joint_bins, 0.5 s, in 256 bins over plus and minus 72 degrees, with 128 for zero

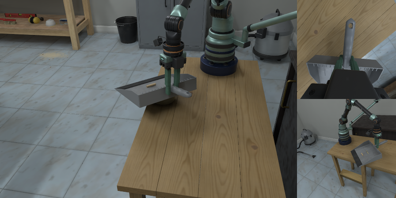R joints -25 32 88 57 -62, 434 206 881, 4 2 -100, 100 -5 4, 22. Camera 961 906 1427, -44 -71 -55, -84 55 -4

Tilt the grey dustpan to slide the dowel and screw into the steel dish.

136 140 109 134 156 3
